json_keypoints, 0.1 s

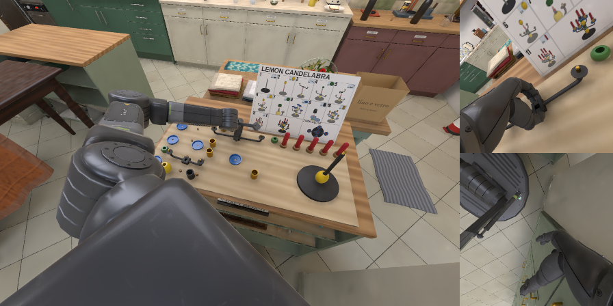R 38 -295 735, -86 -17 -48, 50 -10 -86, 96, tips 15 -12 123, 24 105 124, 6 106 125, -10 40 66, -21 39 60. L 468 412 857, 0 0 -100, -87 -49 0, 24, tips 15 -28 124, 23 -68 125, 6 -67 125, -10 -40 60, -21 -40 55. Base. Head 44 53. Camera 43 53 1465, 43 41 -80, 69 -72 0
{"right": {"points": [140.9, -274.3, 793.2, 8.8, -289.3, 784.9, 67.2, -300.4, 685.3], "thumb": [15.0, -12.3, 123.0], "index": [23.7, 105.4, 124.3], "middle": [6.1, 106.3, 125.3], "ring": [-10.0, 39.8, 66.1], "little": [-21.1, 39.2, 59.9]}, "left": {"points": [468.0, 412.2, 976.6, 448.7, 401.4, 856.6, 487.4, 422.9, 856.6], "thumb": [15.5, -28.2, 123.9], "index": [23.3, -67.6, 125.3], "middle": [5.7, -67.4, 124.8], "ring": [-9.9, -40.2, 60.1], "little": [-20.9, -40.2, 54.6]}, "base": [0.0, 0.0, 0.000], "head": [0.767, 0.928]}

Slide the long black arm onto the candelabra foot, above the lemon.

{"right": {"points": [140.7, -274.4, 793.2, 8.6, -289.4, 784.9, 67.0, -300.4, 685.3], "thumb": [14.9, -12.0, 123.1], "index": [23.1, 105.6, 124.3], "middle": [5.9, 106.3, 125.3], "ring": [-10.0, 39.8, 65.9], "little": [-21.6, 39.3, 60.5]}, "left": {"points": [468.8, 404.8, 999.9, 456.1, 397.5, 879.9, 481.9, 411.9, 879.9], "thumb": [18.3, -53.9, 114.8], "index": [21.7, -53.6, 121.3], "middle": [5.4, -54.8, 119.9], "ring": [-9.9, -41.3, 57.3], "little": [-21.0, -40.1, 52.8]}}
